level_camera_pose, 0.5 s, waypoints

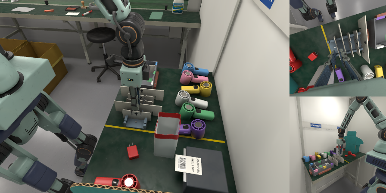R -38 458 425, 0 100 0, 17 0 99, 16. Base. Camera 1362, -1 71 71, 100 1 0
R490615356500600500517500599016 B500500500

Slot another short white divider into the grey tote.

R490626356500600500517500599016
